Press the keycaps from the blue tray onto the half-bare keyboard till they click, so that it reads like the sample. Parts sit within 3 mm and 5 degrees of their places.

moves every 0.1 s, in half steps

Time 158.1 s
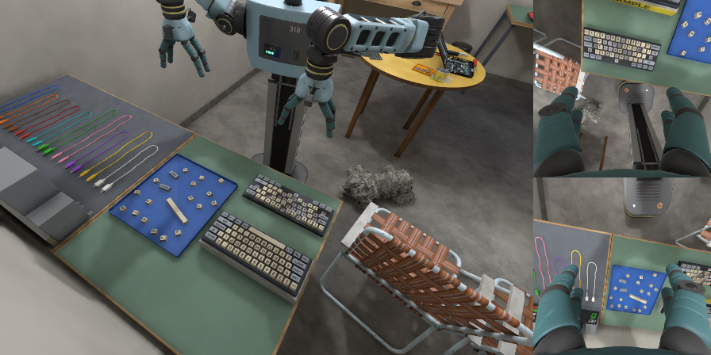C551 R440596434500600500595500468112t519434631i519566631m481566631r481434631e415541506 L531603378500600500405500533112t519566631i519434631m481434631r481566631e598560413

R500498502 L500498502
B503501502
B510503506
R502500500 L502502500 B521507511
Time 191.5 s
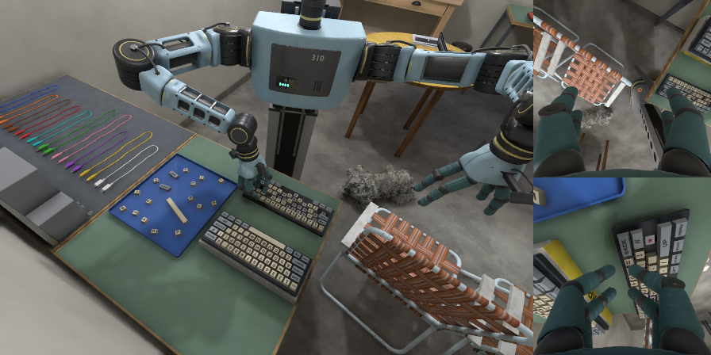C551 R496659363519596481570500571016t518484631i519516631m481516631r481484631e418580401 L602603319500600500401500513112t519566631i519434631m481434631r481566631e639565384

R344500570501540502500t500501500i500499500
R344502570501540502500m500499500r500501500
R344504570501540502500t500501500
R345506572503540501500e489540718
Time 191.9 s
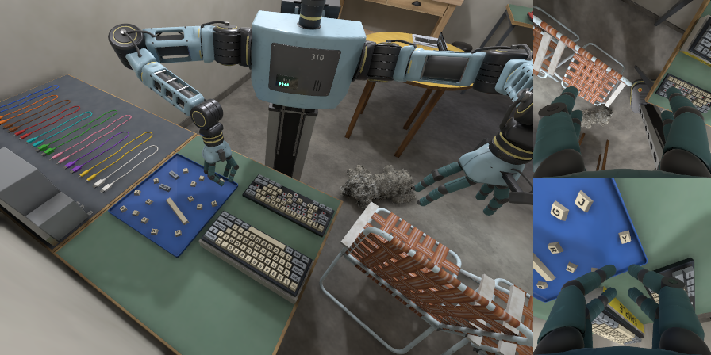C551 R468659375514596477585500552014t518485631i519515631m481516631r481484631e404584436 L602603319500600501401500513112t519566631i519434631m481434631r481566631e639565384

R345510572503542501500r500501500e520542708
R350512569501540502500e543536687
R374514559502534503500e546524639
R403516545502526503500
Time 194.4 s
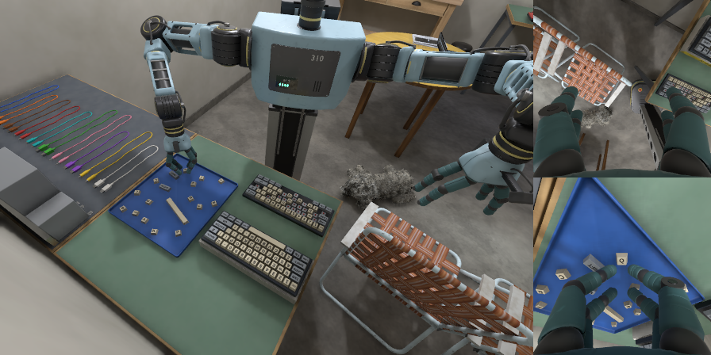C551 R434667389506597475597500524013t518485631i519515631m481515631r481485631e411591473 L602603319500600500401500513112t519566631i519434631m481434631r481566631e639565384

R500516500t500505500i500496500m500496500r500505500e492488486
R501510502e495492491
Rt500505500e497496495
Rt500505500i500496500m500496500r500505500
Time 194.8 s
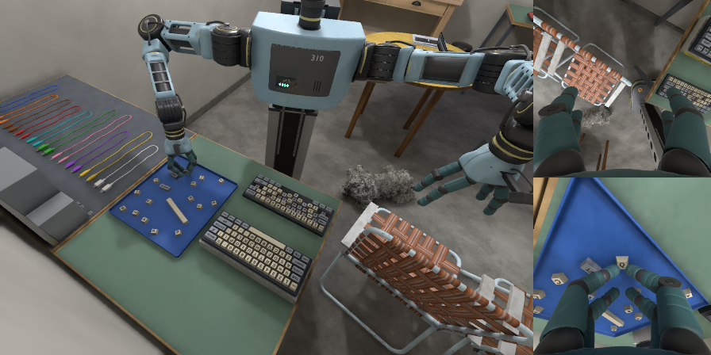C551 R434669389506597475597500523006t518490631i519512631m481512631r481489631e410589471 L602603319500600500401500513112t519566631i519434631m481434631r481566631e639565384

R501500502t500505500i500496500m500496500r500505500
Rt500505500i500496500m500496500r500505500
Ri500496500m500496500r500504500
Ri500501500m500496500
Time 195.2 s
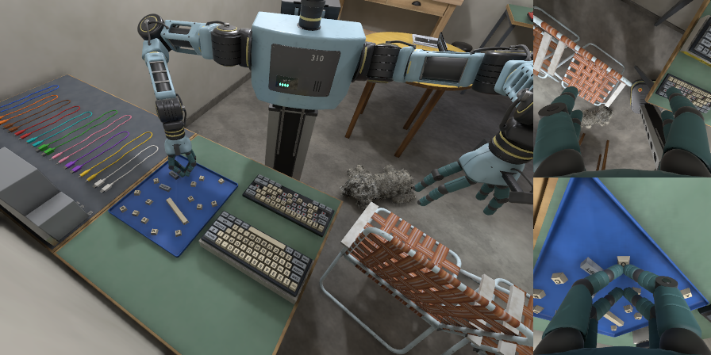C551 R434669389506597475597500523000t518494631i519509631m481508631r481494631e410589471 L602603319500600500401500513112t519566631i519434631m481434631r481566631e639565384

Rt500503499i500497499m500497499r500504499
R501498502t500509495i500487494m500488494r500513493
R503492501500498500500t500515492i500478489m500480488r500522487
R515480498500490500500t500516491i500476486m500477486r500524485
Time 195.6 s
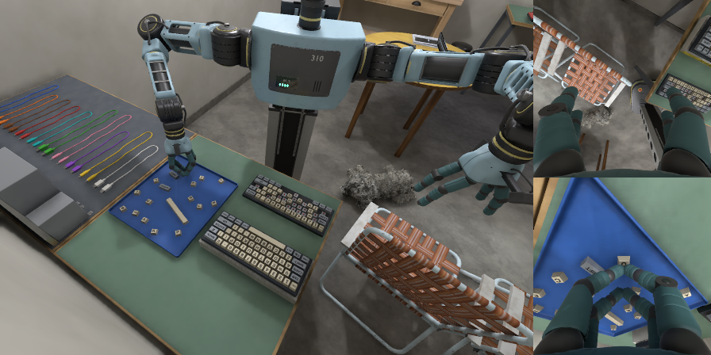C551 R435668388506597475597500524000t518496631i519509631m481506630r481496631e410589471 L602603319500600500401500513112t519566631i519434631m481434631r481566631e639565384

R534472491500480500500t500511494i500482491m500485492r500516491
R568470477497460499500t500507497i500488495m500491496r500510495
R600474464499442498500
R629478454500426500500
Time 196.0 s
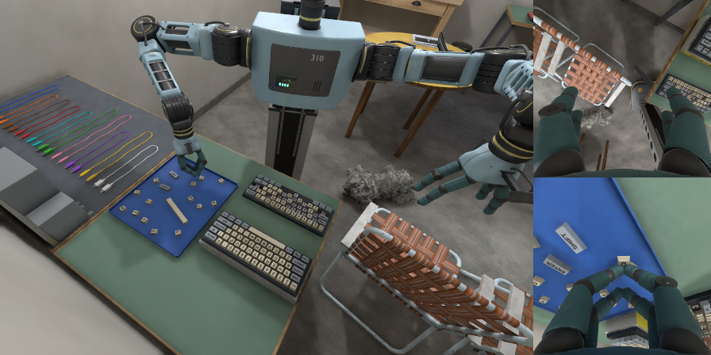C551 R447664384512597478587500549000t518496631i519509631m481507630r481495631e407588464 L602602320500600500401500513112t519566631i519434631m481434631r481566631e639565384

R646480448500418500500t500509495i500486493m500488494r500513493
R655482447499412498500t500511495i500483492m500485493r500515492
R656484448499410498500t500512493i500481490m500483491r500517490e518474301
R655486451499410498500t500514493i500479489m500481490r500520489e544470301 Le500498500
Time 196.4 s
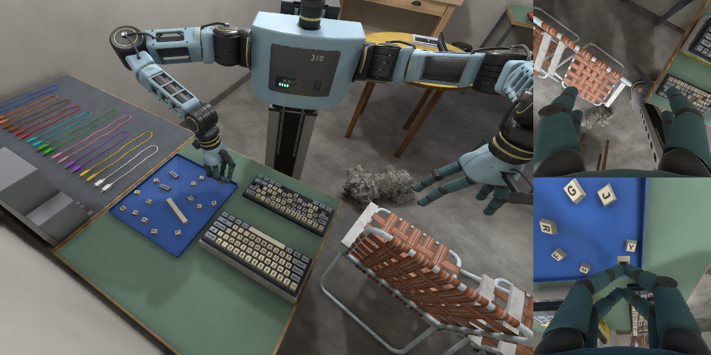C551 R474661374522597487550500586000t518496631i519509631m481507630r481496630e405585432 L602602319500600500401500513112t519566631i519434631m481434631r481566631e639565384

R654486449499410498500t500515492i500477487m500479488r500522487e572470308
R653488451499412498500t500516491i500476486m500478487e594480325
R652488449499412498500
R650492450499410498500
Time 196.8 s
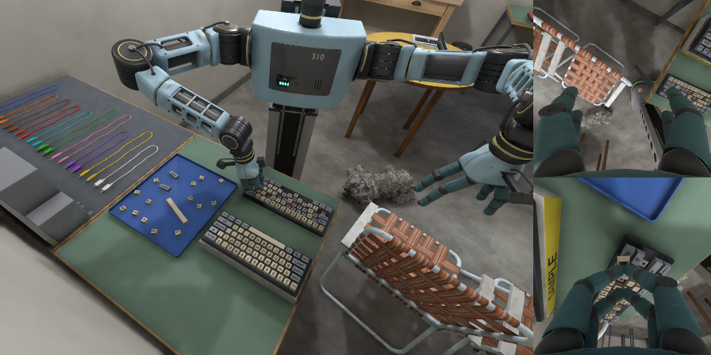C551 R501659365524597501498499600000t518496631i519509631m481506630r481496630e420581399 L602603319500600500401500513112t519566631i519434631m481434631r481566631e639564384

R650492450499410498500
R647494449500410496500
R644494449500412496500
R644498449498412497500
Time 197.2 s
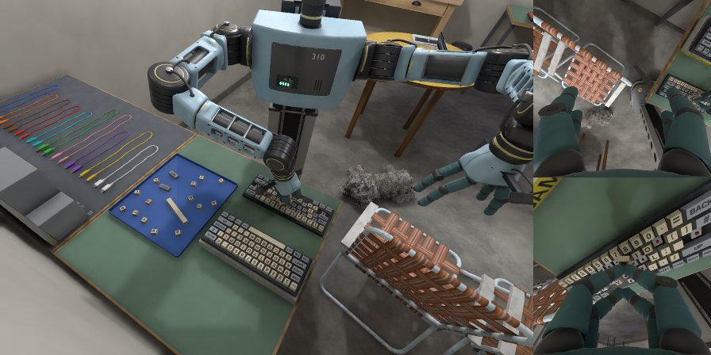C551 R527658356521597515446499584000t518496631i519509631m481506630r481496630e445584380 L602603319500600500401500513112t519566631i519434631m481434631r481566631e639564384

R638500450498414497500
R616504459498426497500
R586506468498444497500
R552506482496466498500
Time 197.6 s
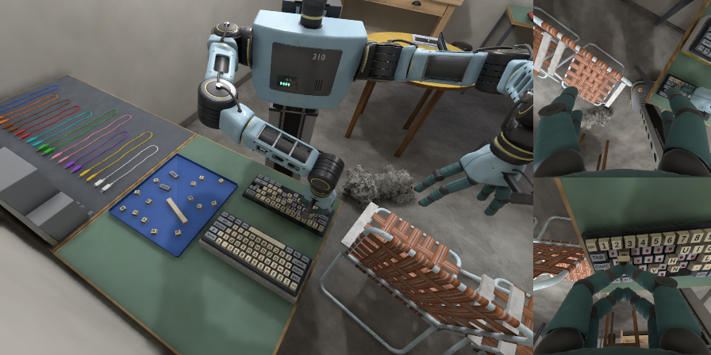C551 R547659349514596523416499554000t518496631i519509631m481506630r481496630e473589375 L602603319500600500401500513112t519566631i519434631m481434631r481566631e639564384

R524506490497482499500
R507510496
R499514498t500511494i500482491m500485492r500516491
R498512501t500507497i500488495m500491496r500510495
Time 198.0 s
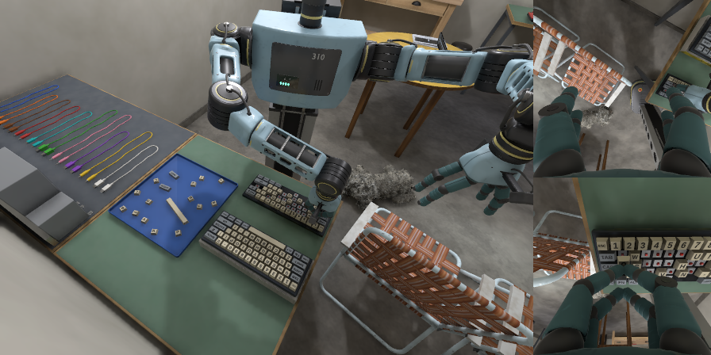C551 R549661348512597523413499549000t518496631i519509631m481507630r481496630e479591375 L602603319500600500401500513112t519566631i519434631m481434631r481566631e639564384

R498510501
hold
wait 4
R497498502
R495498503
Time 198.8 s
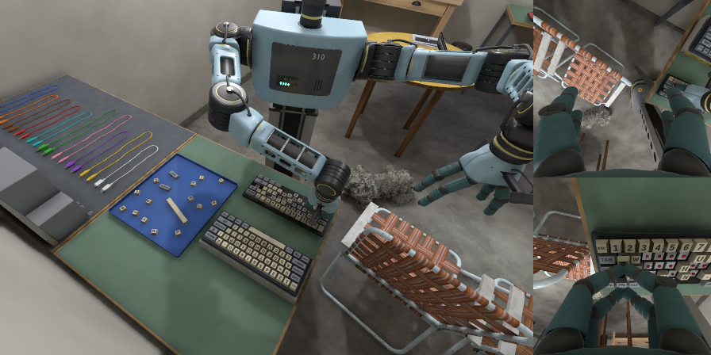C551 R549662348512597523413500549000t518495631i519509631m481507631r481496631e479592375 L602603319500600500401500513112t519566631i519434631m481434631r481566631e639564384

hold
hold
hold
R499504503
R502510503
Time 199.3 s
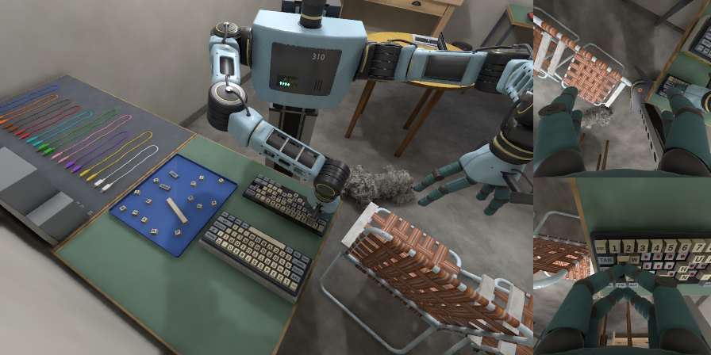C551 R549662348512597523413500549000t518495631i519509631m481507631r481496631e478592375 L602603319500600500401500513112t519566631i519434631m481434631r481566631e639564384

R502514503
R501514502
R499516503
R498516504
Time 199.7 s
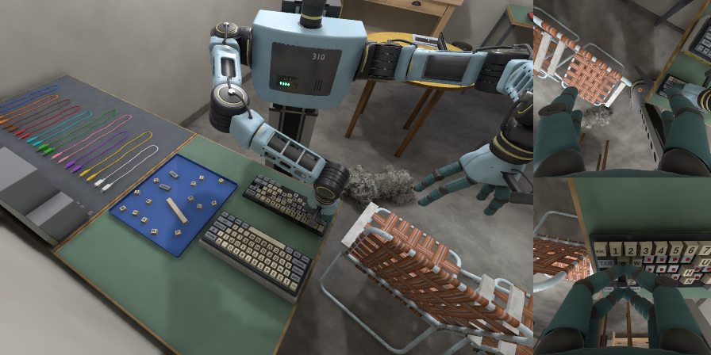C551 R549665348512597523413499549000t518495631i519509631m481507631r481496631e479593376 L602603319500600500401500513112t519566631i519434631m481434631r481566631e639564384

R498518504
R498520504t500509496i500486494m500487494r500513494
R498520504t500511494i500484492m500485492r500515492
R498518504t500513494i500481491m500483491r500517491
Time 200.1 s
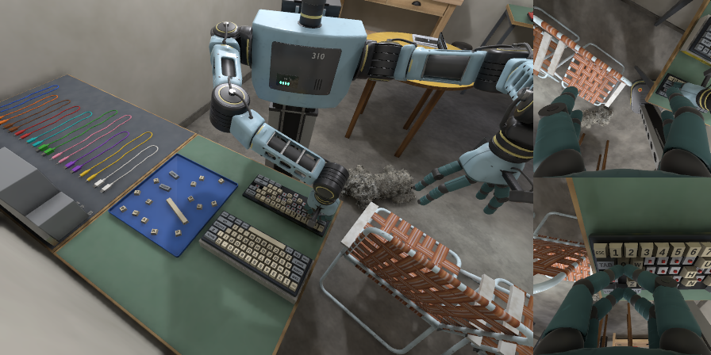C551 R549666348512597522413500549000t518495631i519509631m481507631r481496631e480593376 L602602320500600500401500513112t519566631i519434631m481434631r481566631e639564384

R498508504502500499500t500514493i500479490m500481490r500519489
R497494502t501515492i500477488m500479488r500521487
R497484502t501516491i500476487m500478487r500522486
R497476502
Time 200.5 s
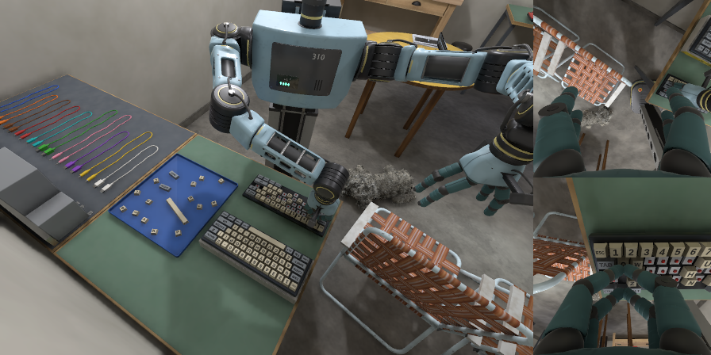C551 R549665348512597522413500549000t518496631i519509631m481506630r481496630e479593376 L602603319500600501401500513112t519566631i519434631m481434631r481566631e639564384

Rt500515492i500478488m500480489r500520488
hold
Ri500478488m500479488r500521487
R499498503t500514492i500477487m500478487r500522486
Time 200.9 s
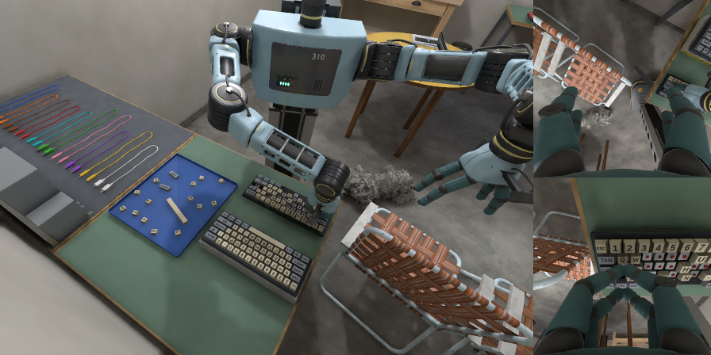C551 R549663348513597522413500549000t519497630i519508631m481506630r481496630e478592375 L602602320500600500401500513112t519566631i519434631m481434631r481566631e639564384

hold
R495498503t500514493i500478487r500522487
R481492507500498500500t500508496i500484492m500485492r500515492
R461488512500496500500t500496500i500497498m500498498r500500498
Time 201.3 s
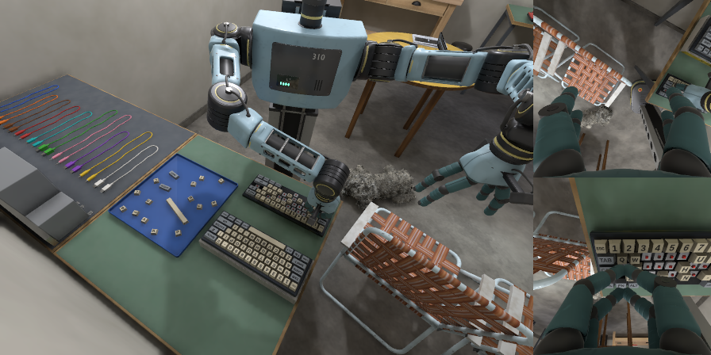C551 R548662348513597523413500549000t519497630i519508631m481507630r481496630e477592375 L602603319500600500401500513112t519566631i519434631m481434631r481566631e639564384

R425486523500492500500t500488501i500507500m500508500r500489500
R387486530500488500500t500488501i500509501m500509501r500488501
R354488538500484500500i500508501r500491501
R336490542500482500500
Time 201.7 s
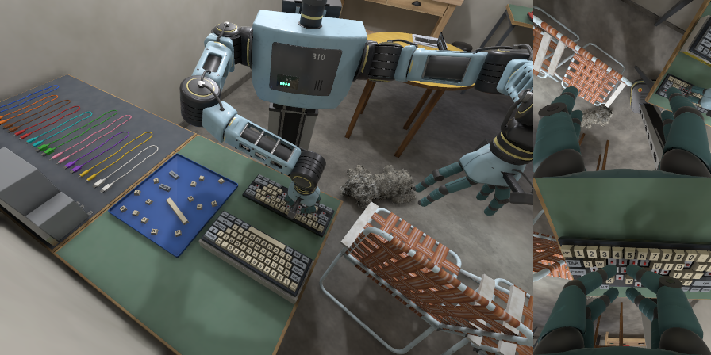C551 R531660352512597522410501544013t519485631i519514631m481514631r481486631e459589376 L602603319500600500401500513112t519566631i519434631m481434631r481566631e639564384

R327492543503482501500t500499500
R325494540503482501500
R324496538503480501500t500501500
R323498536501480502500i500499500m500499500r500501500e384482586
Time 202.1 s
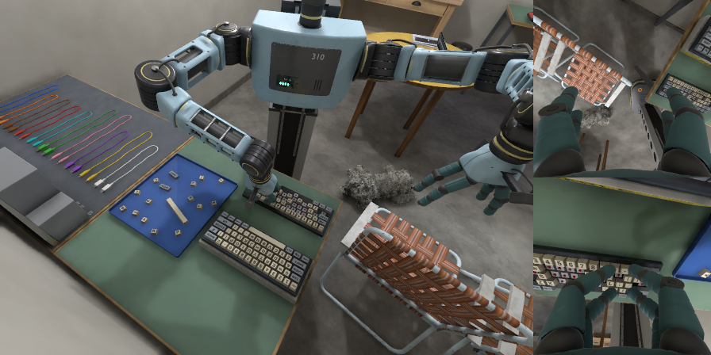C551 R501659359510597523406501534015t519484631i519516631m481515631r481484631e433586387 L602603319500600500401500513112t519566631i519434631m481434631r481566631e639564384

R322498535502480503500
R321498530502482503500
R322500527502482503500
R321502526501480502500
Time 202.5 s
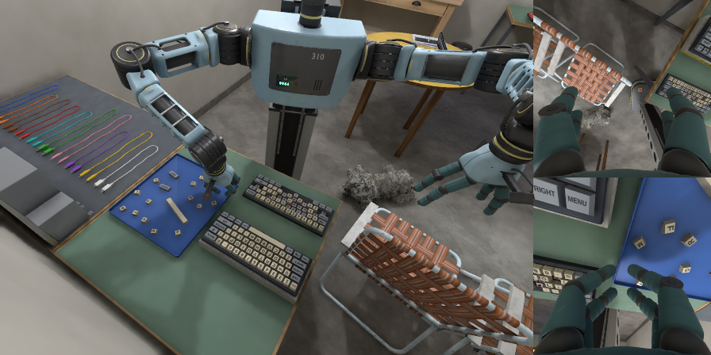C551 R469659364507597524403501523014t519485631i519515631m481515631r481485631e416584405 L602603319500600500401500513112t519566631i519434631m481434631r481566631e639564384

R319504522501480502500
R321504521501480502500
R320506517502482503500
R320506517502482503500e479496558
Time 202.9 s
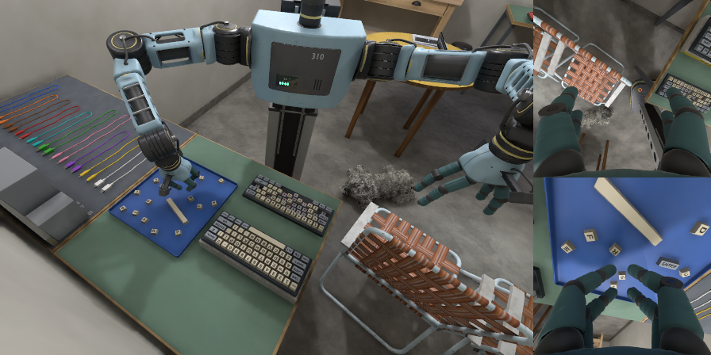C551 R438659367504597525401501511014t519485631i519515631m481515631r481485631e407584422 L602603319500600500401500513112t519566631i519434631m481434631r481566631e639564384

R320510512501480502500
R326510511501480502500
R353512509499484503500
R387512506499488503500
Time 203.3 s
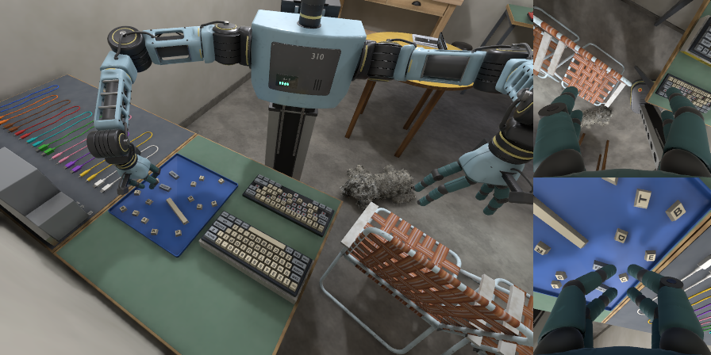C551 R408661369502597526400501501014t519485631i519515631m481515631r481485631e406584428 L602603319500600500401500513112t519566631i519434631m481434631r481566631e639564384

R429510504
R463508504
R486510504
R495512508499498503500
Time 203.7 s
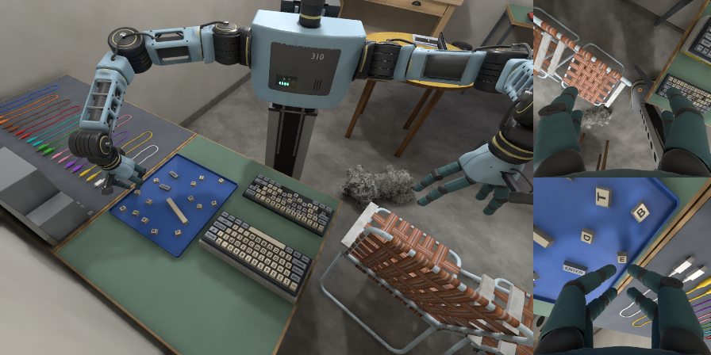C551 R398663370500597526400501498014t519485631i519515631m481515631r481485631e406585428 L602603319500600500401500513112t519566631i519434631m481434631r481566631e639564384

R498512508
R501508509
R501504506
hold
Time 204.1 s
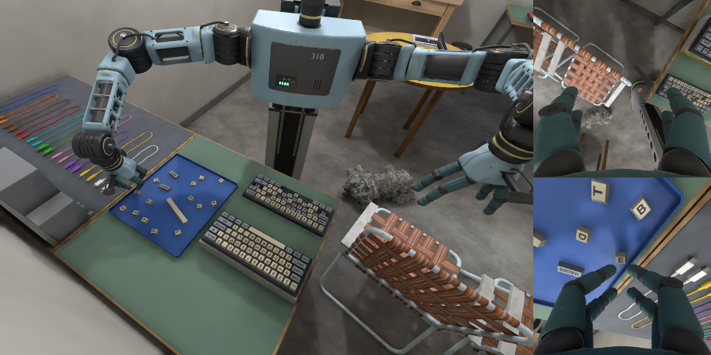C551 R398665371499597526400500497014t519485631i519515631m481515631r481485631e406585428 L602603319500600500401500513112t519566631i519434631m481434631r481566631e639564384

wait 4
R503498501
hold
hold
R503500501
hold
hold
